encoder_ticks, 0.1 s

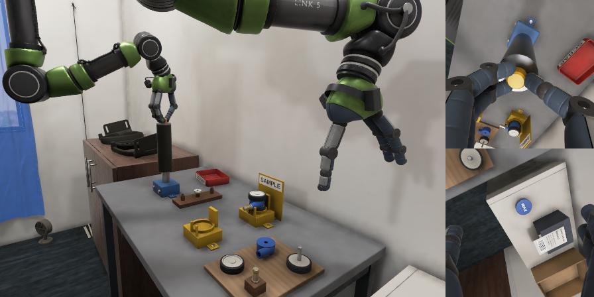R joints 9 48 38 -6 -112 -10, 707 -327 239, 24 -3 -97, 97 1 24, 126, tips 0 -75 146, 12 74 147, -12 74 147. L joints 2 -8 126 -21 -86 -148, 434 269 270, -4 -3 -100, 78 62 -5, 9, tips 0 13 143, 12 -13 146, -12 -14 146. Torso joints 770. Base. Camera 354 -679 366, 29 93 -21, 96 -29 1
2148,2599,2486,1979,769,1939,126,0,-75,146,12,74,147,-12,74,147,2071,1951,3478,1809,1067,364,9,0,13,143,12,-13,146,-12,-14,146,770,0,0,2048

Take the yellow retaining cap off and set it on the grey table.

2148,2599,2484,1979,770,1939,126,0,-75,146,12,74,147,-12,74,147,2070,1961,3499,1809,1040,354,0,0,-21,121,12,16,129,-12,17,129,771,0,0,2048
